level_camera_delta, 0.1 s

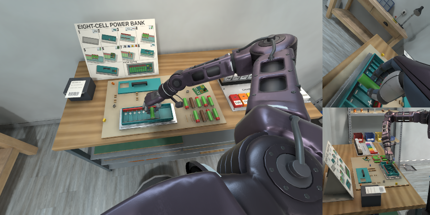R -43 525 325, -8 100 -1, -99 -8 -14, 13, tips 12 27 104, 20 52 105, 5 52 105, -9 36 47, -18 35 43. Base. Camera 613, 0 84 55, 100 0 0

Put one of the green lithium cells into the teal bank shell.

R445500499500500503487t501515495i498490497m500493497r500500500l500500500 B500500500
